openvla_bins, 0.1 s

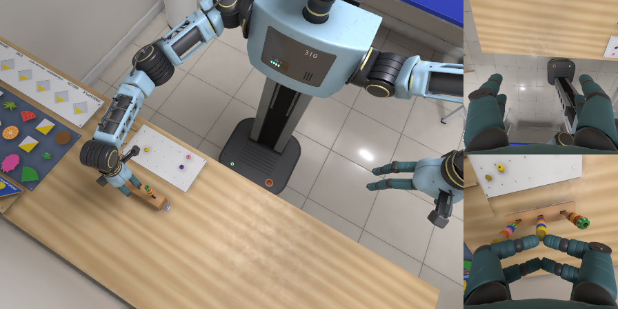R -333 85 924, -5 37 93, 75 63 -21, 4, tips 19 -9 109, 19 11 110, -19 6 107, -19 -6 107. L 353 79 596, -6 37 93, -88 -45 12, 112, tips 19 66 131, 19 -66 131, -19 -66 131, -19 66 131. Base. Camera 1078, 6 -37 -93

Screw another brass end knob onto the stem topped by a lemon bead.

127 125 129 125 145 168 0 128 128 128 128 127 127 128 128 128 128 128 128 128 128 128 128 128 128 255 128 128 128 128 128 128 128 128 128 128 128 128 128 128 128
